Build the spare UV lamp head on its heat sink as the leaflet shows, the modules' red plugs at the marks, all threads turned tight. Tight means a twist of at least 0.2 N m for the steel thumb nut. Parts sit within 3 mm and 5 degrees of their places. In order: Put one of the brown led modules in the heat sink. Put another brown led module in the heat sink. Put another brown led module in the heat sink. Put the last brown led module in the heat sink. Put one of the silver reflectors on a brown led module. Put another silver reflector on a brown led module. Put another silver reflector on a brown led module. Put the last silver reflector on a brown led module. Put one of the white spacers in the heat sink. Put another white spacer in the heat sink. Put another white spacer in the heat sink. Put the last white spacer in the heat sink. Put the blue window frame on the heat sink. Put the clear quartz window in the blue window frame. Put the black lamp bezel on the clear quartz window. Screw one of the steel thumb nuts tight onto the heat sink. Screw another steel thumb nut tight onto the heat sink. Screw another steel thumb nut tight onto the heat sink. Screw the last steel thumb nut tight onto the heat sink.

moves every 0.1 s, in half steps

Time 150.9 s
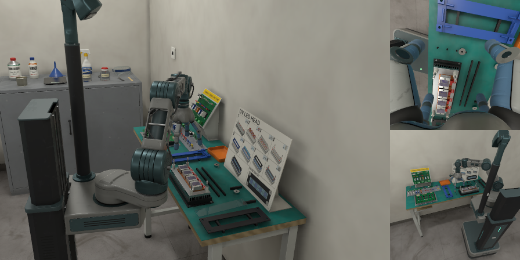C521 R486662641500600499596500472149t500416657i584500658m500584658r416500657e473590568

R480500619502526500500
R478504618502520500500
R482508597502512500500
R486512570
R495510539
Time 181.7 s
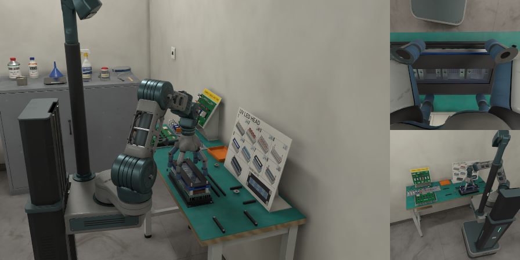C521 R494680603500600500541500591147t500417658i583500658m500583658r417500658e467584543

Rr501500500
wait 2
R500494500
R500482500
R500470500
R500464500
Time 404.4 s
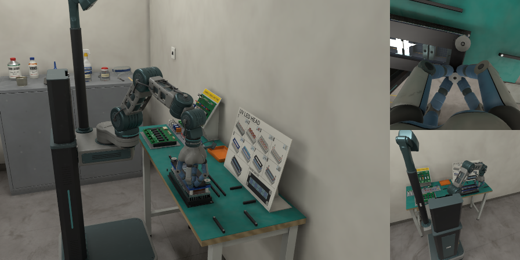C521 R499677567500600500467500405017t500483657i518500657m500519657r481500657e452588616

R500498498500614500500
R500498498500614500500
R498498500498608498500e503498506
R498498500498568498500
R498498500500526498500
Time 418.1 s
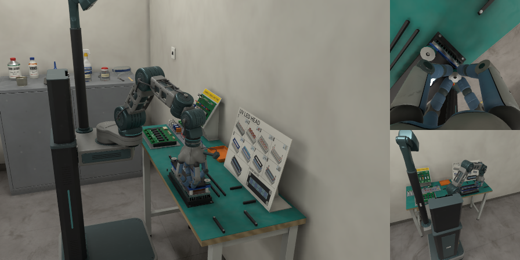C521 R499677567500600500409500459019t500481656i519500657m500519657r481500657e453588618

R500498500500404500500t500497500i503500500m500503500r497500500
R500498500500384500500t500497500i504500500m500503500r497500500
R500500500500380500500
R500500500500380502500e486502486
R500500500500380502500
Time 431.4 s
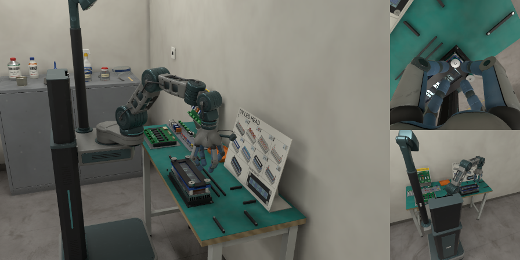C521 R513659573501600500409500460038t500471658i529500658m500528657r471500657e460589621

R469422528
R464460533
R469490526
hold
hold
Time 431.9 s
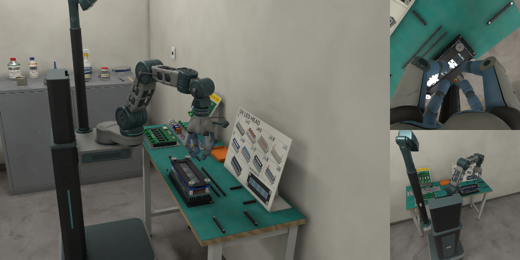C521 R506652579500600500409500460038t500471658i529500658m500528657r471500657e453583627

hold
R500500500
hold
hold
hold
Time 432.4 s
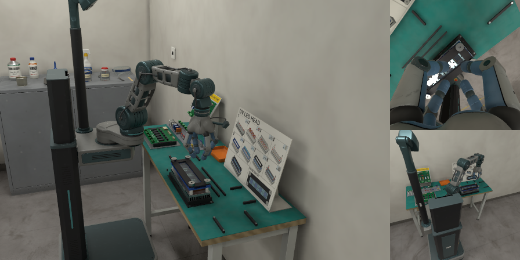C521 R507652579500600500409500460038t500471658i529500658m500528657r471500657e453583627

hold
hold
hold
hold
hold
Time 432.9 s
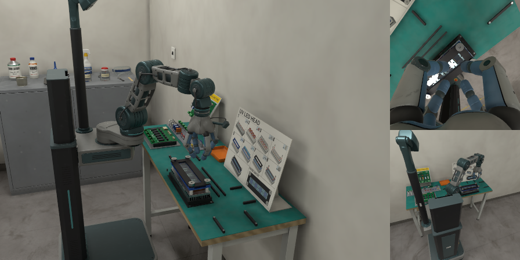C521 R507652579500600500409500460038t500471658i529500658m500528657r471500657e453583627

done
